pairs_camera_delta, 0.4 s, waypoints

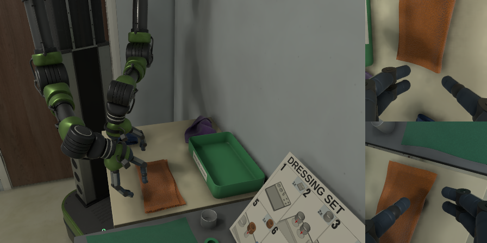R -146 202 959, 42 83 37, -73 55 -41, 45, tips 0 -32 146, 12 30 147, -12 30 147. L -177 105 1117, 39 72 57, -86 50 -6, 44, tips 0 31 146, 12 -30 147, -12 -29 147. Base. Camera 1564, 2 -86 -50

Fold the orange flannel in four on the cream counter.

R: position x=+13 y=-7 z=+17 rotation rx=-33.1 ry=-28.9 rz=-15.8 grip=+2 thumb thumb_x=+0 thumb_y=-1 thumb_z=+0 index index_x=+0 index_y=+1 index_z=+0 middle middle_x=+0 middle_y=+1 middle_z=+0 | L: position x=+41 y=-18 z=+33 rotation rx=-2.5 ry=-8.1 rz=+0.1 grip=+2 thumb thumb_x=+0 thumb_y=+1 thumb_z=+0 index index_x=+0 index_y=-1 index_z=+0 middle middle_x=+0 middle_y=-1 middle_z=+0 | base forward=+0 left=+0 turn_left=+0.0
